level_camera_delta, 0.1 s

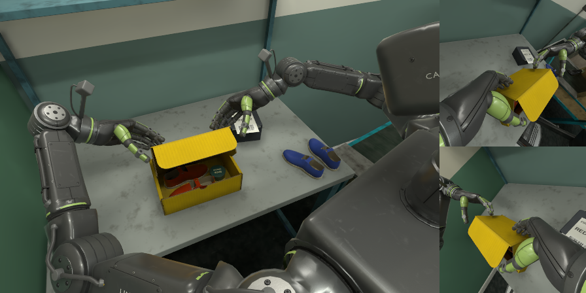R 25 460 527, -41 51 -76, -73 32 60, 89, tips 15 -5 125, 21 99 125, 4 99 125, -13 99 121, -28 97 106. L -166 461 453, 81 52 -28, -11 -33 -94, 88, tips 15 5 125, 21 -99 126, 4 -98 126, -13 -99 122, -28 -98 105. Base. Camera 657, 0 71 71, 100 -1 0

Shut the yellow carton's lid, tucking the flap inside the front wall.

R496499496502506492499t500500499i500500500r500500500l500502499 L505499501496494507499t500500500i500500500m500500500r500500500l500500500 B500500500
